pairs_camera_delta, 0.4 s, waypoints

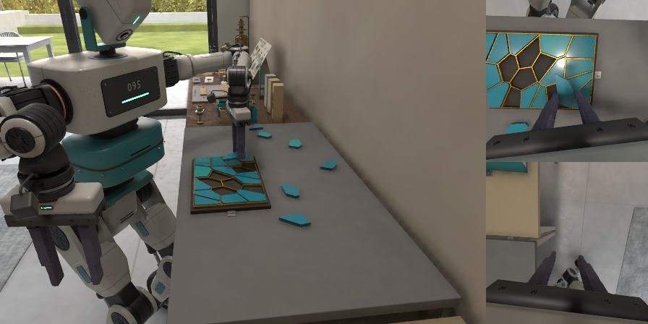R -277 189 575, 0 89 45, -100 2 -3, 55. L -15 -33 1174, 1 89 46, -28 -44 85, 42. Base. Camera 568, 0 -89 -45

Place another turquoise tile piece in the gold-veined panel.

R: position x=+0 y=+0 z=+0 | L: position x=-51 y=+37 z=-72 rotation rx=-0.3 ry=+36.3 rz=+18.7 grip=-10 | base forward=+0 left=+0 turn_left=+0.0
